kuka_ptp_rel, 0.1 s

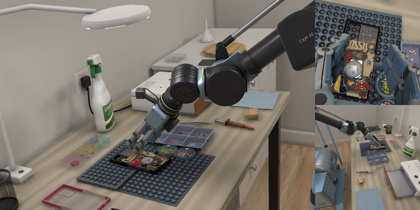R joints -110 23 126 -20 55 31, 51 776 73, 6 64 -77, 100 -9 0, 68. Camera -836 181 618, 79 47 -38, 47 -87 -11

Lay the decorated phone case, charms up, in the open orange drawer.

PTP_REL {A1 -0.37, A2 0.04, A3 -0.04, A4 -0.23, A5 0.15, A6 0.46}
GRIP(95.8)
